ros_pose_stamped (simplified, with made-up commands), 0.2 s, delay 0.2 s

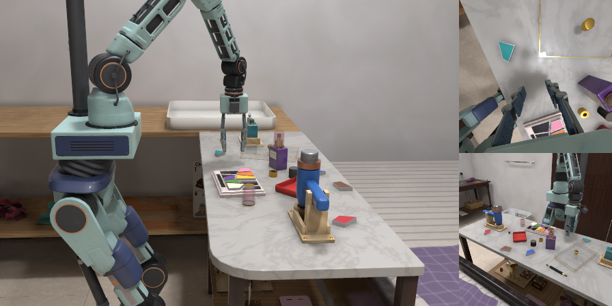R 413 256 67, 1 0 -100, 100 -3 1, 52. Base. Camera 247 -1458 537, 8 96 -28, 100 -8 2
pose: {position: {x: 0.4131, y: 0.2555, z: 0.0672}, orientation: {x: 0.719, y: 0.695, z: 0.004, w: 0.004}}
gripper: {position: 0.0516}
base: {forward: 0.0000, left: 0.0000, turn_left: 0.000}

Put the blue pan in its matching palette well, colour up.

pose: {position: {x: 0.4406, y: 0.1628, z: 0.0834}, orientation: {x: 0.625, y: 0.781, z: 0.001, w: 0.003}}
gripper: {position: 0.0517}
base: {forward: 0.0000, left: -0.0001, turn_left: 0.000}
